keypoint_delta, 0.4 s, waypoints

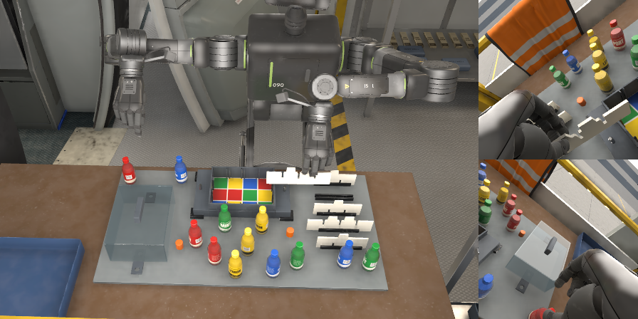R -267 873 946, 0 100 -6, -3 -6 -100, 20, tips 15 23 125, 15 71 125, 6 44 75, -10 40 66, -22 39 60. L 184 944 854, -5 100 -4, 6 4 100, 0, tips 15 -38 124, 22 -53 125, 4 -53 124, -10 -40 66, -22 -39 59. Base. Camera 1087, 0 73 69, 100 0 0

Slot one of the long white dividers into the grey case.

R500500500500499495501500504t500500500i500500500m500500500l500500500 L407498493491499507490499498t500487496i499506497m501505498r500500500l500500499 B500500500
